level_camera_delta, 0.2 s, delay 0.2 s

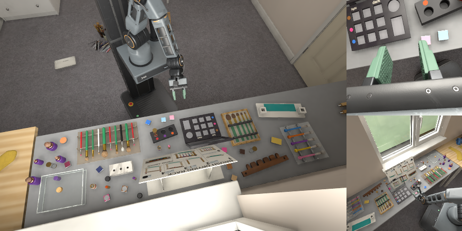R 39 842 520, 13 73 -67, -99 4 -14, 43. Base. Camera 1804, 1 90 43, 100 -1 0

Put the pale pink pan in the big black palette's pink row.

R465586471524503508500
